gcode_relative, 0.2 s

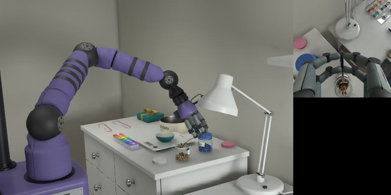R 660 -17 927, 35 -39 -85, -68 -74 6, 4, tips 19 -11 130, 18 9 130, -18 9 130, -18 -9 130. Camera -268 -1308 1426, 46 86 -21, 88 -48 -4

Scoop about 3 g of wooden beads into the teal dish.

G91 G1 X5.6 Y-5.8 Z4.3 A1.7 B1.9 C0.0 S0.0
